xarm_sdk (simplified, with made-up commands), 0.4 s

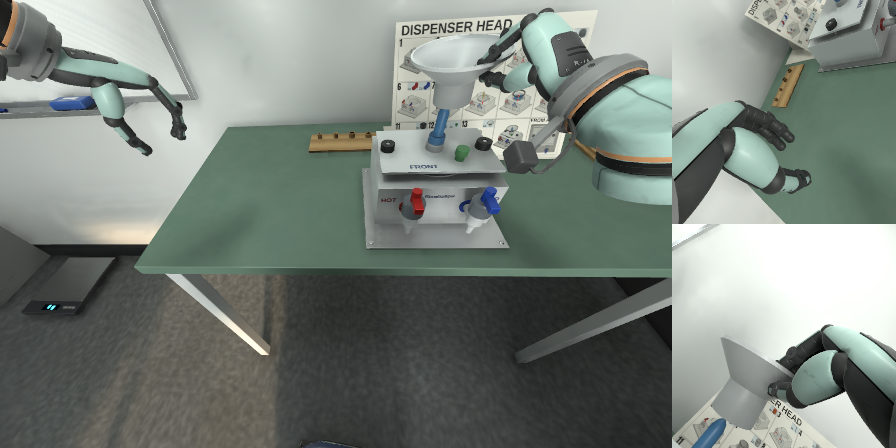R 640 -116 270, 81 34 -49, 46 16 87, 0, tips 10 31 104, 21 39 105, 4 42 106. L 530 311 222, -1 0 -100, -91 42 0, 34, tips 13 -16 105, 20 -62 106, 5 -63 105. Base. Camera 263 15 382, 64 14 -75, 15 -99 -5
right.set_servo_cartesian([640.4, -116.1, 270.0, 119.0, -1.7, 111.8])
right.set_gripper_position(0)
right.move_thumb(10.0, 31.5, 103.8)
right.move_index(20.6, 39.5, 104.6)
right.move_middle(4.0, 42.4, 106.1)
left.set_servo_cartesian([529.8, 310.6, 221.8, 179.7, -0.1, -115.0])
left.set_gripper_position(360)
left.move_thumb(13.0, -15.6, 104.9)
left.move_index(19.9, -62.0, 105.6)
left.move_middle(5.1, -62.7, 105.4)
base.move(0.0, 0.0, 0.0)

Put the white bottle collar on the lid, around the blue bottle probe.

right.set_servo_cartesian([648.6, -121.2, 271.4, 117.7, -9.3, 112.0])
right.set_gripper_position(1)
right.move_thumb(12.4, 46.8, 98.0)
right.move_index(16.9, 32.7, 101.1)
right.move_middle(4.1, 32.4, 100.1)
left.set_servo_cartesian([529.8, 310.5, 221.9, 179.7, -0.1, -115.0])
left.set_gripper_position(358)
left.move_thumb(13.4, -15.9, 104.9)
left.move_middle(5.0, -63.2, 105.4)
base.move(-0.2, 0.1, 0.0)
